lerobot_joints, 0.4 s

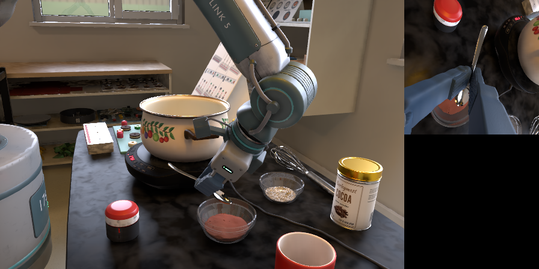R joints 31 47 95 22 71 -10, 471 -161 104, -26 56 -79, 61 73 32, 4. Torso joints 146. Base. Camera 284 -710 397, 29 90 -32, 95 -30 2
{"j1.pos": 30.6, "j2.pos": 47.5, "j3.pos": 95.3, "j4.pos": 21.6, "j5.pos": 70.9, "j6.pos": -9.9, "grip.pos": 4, "t1.pos": 145.6, "forward.pos": 0.0, "left.pos": 0.0, "turn_left.pos": 0.0}

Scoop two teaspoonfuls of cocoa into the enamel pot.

{"j1.pos": 30.5, "j2.pos": 56.0, "j3.pos": 85.1, "j4.pos": 20.4, "j5.pos": 85.4, "j6.pos": -4.1, "grip.pos": 0, "t1.pos": 145.6, "forward.pos": 0.1, "left.pos": 0.3, "turn_left.pos": 0.0}
